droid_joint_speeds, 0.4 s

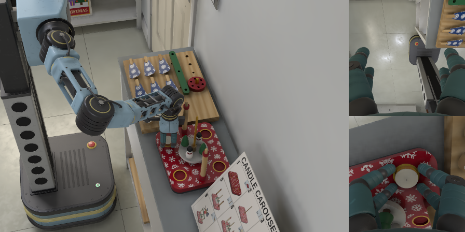R joints 69 77 -93 107 79 -69 -47, 403 -369 45, -1 1 -100, 20 98 1, 33, tips 19 -25 130, 19 24 131, -19 25 131, -19 -25 131. L joints 110 65 -89 116 -74 103 -37, 402 254 320, 0 0 -100, 0 -100 0, 112, tips 19 66 131, 19 -66 131, -19 -66 131, -19 66 131. Torso joints 726. Base. Camera 125 -1450 1475, 17 63 -76, 97 -22 4

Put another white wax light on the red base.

[0.05, 0.04, 0.05, 0.06, 0.04, -0.09, 0.00, 0.70, 0.000, 0.000, 0.003, 0.000, 0.000, 0.000, 0.000, 0.000, 0.000, 0.000, 0.000, 0.000, 0.00, 0.00, 0.00, 0.00, 0.00, 0.00, 0.00, 0.00, 0.000, 0.000, 0.000, 0.000, 0.000, 0.000, 0.000, 0.000, 0.000, 0.000, 0.000, 0.000, 0.000, 0.000, 0.000, 0.000]
